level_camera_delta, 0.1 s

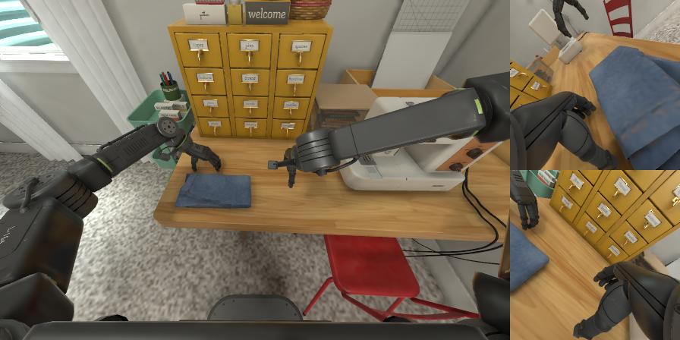R 101 387 329, 0 100 0, 1 0 100, 72, tips 12 -3 104, 18 82 105, 3 81 105, -11 82 103, -24 82 89. L -189 495 440, 0 100 0, -100 0 -4, 76, tips 13 5 104, 18 -84 105, 3 -83 105, -11 -84 103, -23 -82 89. Base. Camera 1267, 0 75 66, 100 0 0

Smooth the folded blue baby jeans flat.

R500500500500500500499t500500500i500500500m500500500r500500500l500500500 L500483504500500500501t500500500i500500500m500500500r500500500l500499500 B500500500
